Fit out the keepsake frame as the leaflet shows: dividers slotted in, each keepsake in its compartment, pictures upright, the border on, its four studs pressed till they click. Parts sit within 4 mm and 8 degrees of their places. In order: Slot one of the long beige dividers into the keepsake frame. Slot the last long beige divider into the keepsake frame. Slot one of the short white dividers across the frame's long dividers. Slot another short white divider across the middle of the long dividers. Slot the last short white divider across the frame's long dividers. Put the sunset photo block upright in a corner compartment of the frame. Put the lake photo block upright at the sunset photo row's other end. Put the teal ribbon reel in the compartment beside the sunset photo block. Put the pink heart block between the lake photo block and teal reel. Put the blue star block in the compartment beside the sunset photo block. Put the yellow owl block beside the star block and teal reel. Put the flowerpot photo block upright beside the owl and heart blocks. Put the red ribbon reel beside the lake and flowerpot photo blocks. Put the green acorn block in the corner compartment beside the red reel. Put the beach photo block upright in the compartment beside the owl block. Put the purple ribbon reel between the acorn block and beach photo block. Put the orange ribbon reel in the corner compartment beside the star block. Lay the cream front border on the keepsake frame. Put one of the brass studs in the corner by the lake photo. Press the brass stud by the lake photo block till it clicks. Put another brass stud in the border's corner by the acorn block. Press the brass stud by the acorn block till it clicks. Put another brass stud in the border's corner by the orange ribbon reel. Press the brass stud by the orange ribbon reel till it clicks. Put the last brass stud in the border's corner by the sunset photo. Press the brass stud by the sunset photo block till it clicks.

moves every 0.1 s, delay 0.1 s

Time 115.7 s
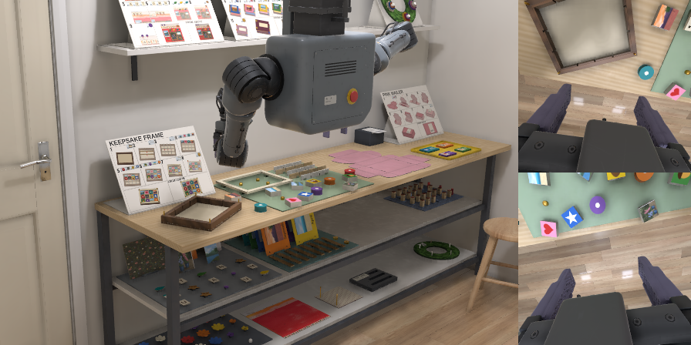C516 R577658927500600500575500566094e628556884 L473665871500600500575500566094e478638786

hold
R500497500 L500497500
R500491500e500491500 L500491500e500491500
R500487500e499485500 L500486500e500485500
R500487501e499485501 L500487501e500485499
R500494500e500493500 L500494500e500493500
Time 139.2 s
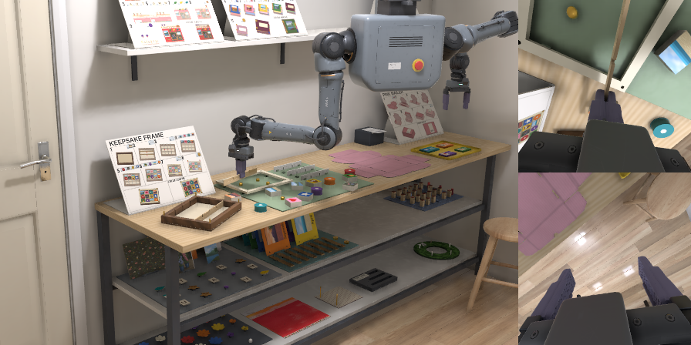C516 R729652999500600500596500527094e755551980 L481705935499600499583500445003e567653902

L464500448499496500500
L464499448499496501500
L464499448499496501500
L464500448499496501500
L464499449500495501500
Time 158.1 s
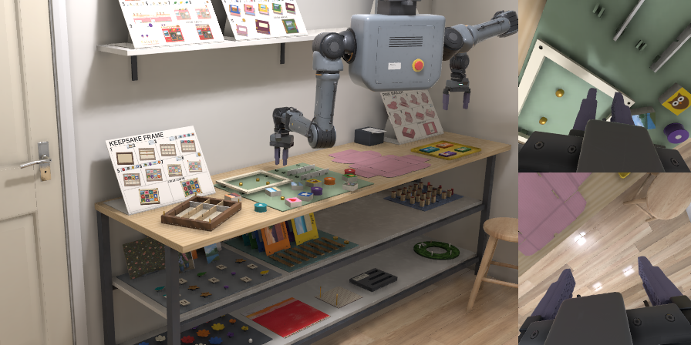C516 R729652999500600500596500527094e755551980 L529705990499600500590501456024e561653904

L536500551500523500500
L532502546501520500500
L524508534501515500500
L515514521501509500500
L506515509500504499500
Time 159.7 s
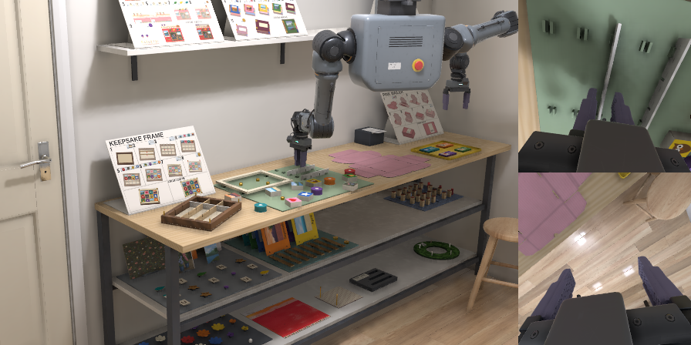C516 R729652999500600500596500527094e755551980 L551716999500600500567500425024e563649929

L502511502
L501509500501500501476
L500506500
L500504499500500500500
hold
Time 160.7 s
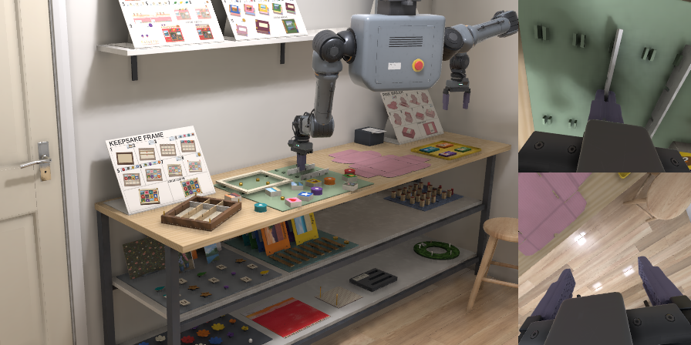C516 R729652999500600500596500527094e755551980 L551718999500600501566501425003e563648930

L494464493500497500500
L486471482499493500500
L479483470499488500500
L471493458499484500500
L466499451499481500500
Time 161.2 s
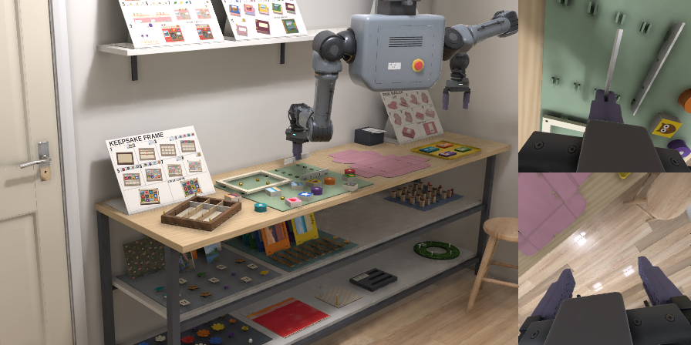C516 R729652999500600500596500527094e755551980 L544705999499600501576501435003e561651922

L464501449499480500500
L464500448499480500500e499502463
L464500449499480501500
L464501449499480501500
L464501449499480500500
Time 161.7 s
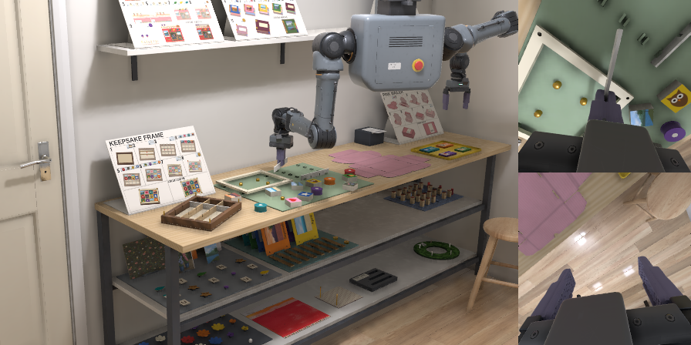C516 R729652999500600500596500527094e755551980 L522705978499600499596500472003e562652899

L465500449500480500500
L465500450499480501500
L464501449499480501500
L463500449499480500500
L464500450499480500500
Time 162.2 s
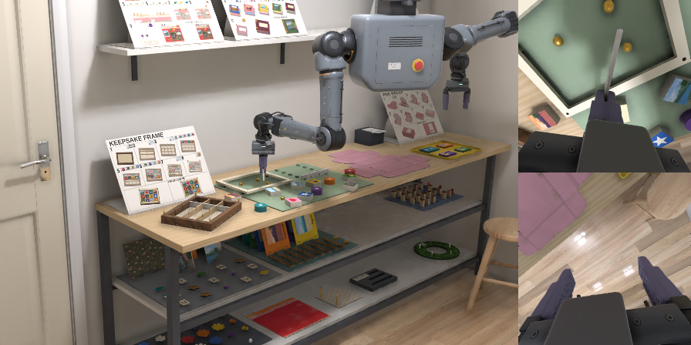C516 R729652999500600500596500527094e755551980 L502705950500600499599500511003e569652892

L464500450499480500500
L464500449499480500500
L465500450499480500500
L464500450499480501500
L464500450499480501500
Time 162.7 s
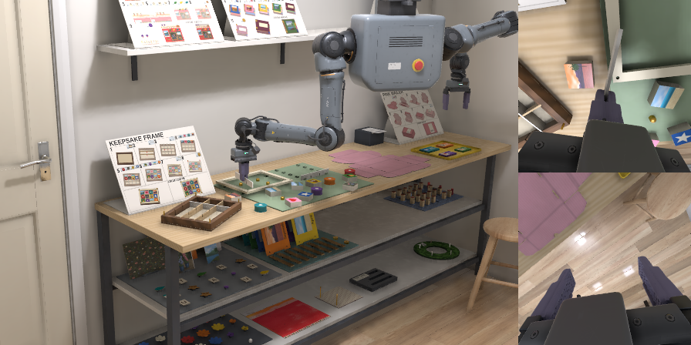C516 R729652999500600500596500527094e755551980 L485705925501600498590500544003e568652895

L464500450499480500500
L464500450499480500500
L464500450500480500500
L464500450500480500500
L464500450499480500500
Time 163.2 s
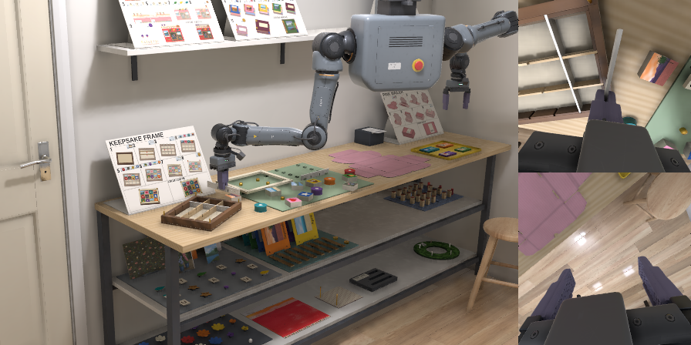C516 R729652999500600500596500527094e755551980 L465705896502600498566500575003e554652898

L466500453499481500500
L470500459499484500500
L479504470499488500500
L487509482499493500500
L495511493500497500500
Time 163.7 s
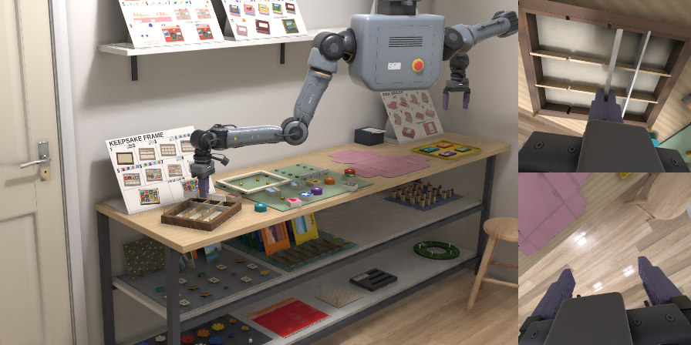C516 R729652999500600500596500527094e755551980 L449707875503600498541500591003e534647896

L498509499
L500506500
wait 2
L500500501
hold
L500502500e497499503
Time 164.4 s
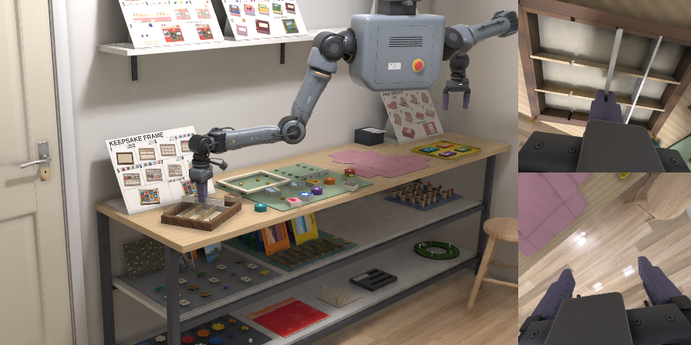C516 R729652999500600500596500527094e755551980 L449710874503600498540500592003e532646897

L500505500
L500506501
L500505500
L500505500
L500505500
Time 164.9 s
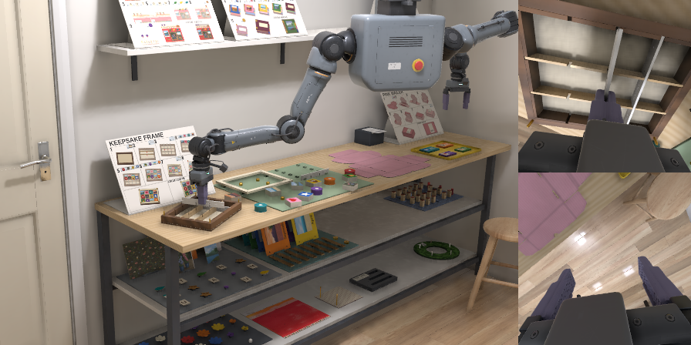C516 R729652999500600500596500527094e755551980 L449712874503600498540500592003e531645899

L500506500
L500505500
L498503500
L498502501
L498502501500500501500
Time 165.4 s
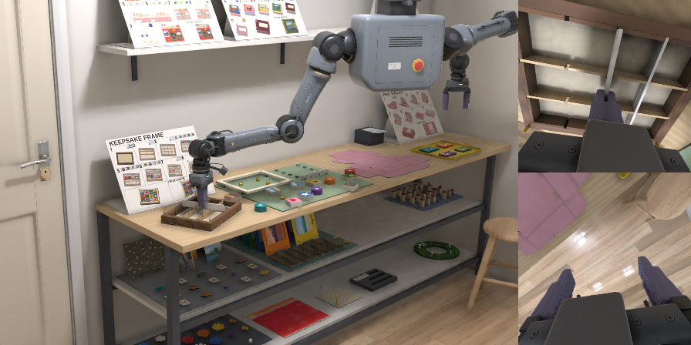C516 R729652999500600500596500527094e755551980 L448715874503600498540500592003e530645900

L499503501501500502500
L500504500501500502500
L500505500501500502500
L500505500
L501505500
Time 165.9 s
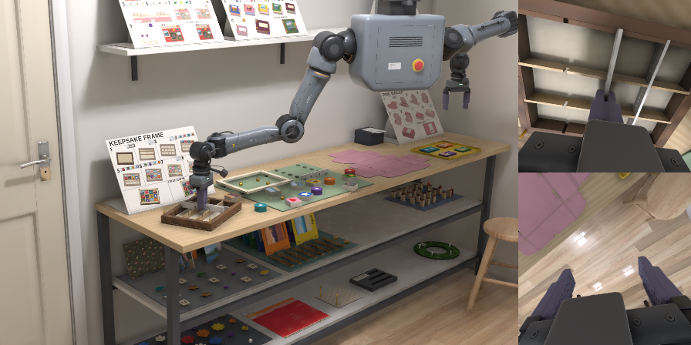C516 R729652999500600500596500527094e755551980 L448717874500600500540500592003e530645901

L500506500
L500506500
L500505500
L500505500
L500504500
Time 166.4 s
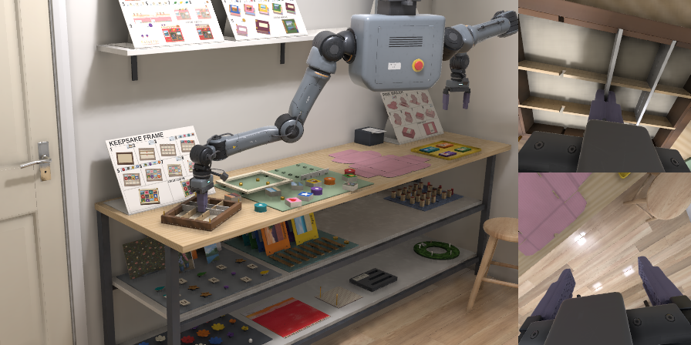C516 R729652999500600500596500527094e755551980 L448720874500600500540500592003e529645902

L500503500500500500512
hold
hold
hold
hold
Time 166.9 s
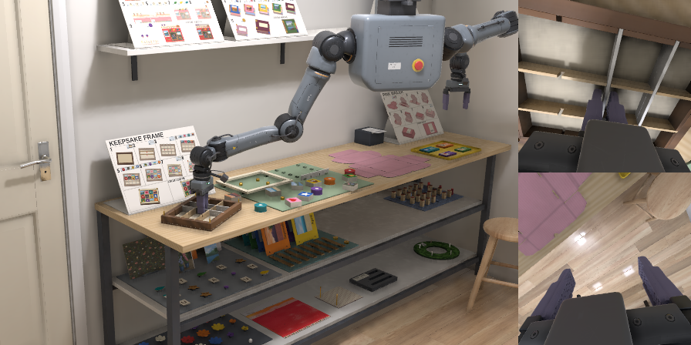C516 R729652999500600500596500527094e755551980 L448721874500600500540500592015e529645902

hold
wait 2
L500492500
L500482500500500500509
L501471501500501500500
L504465505500502500500
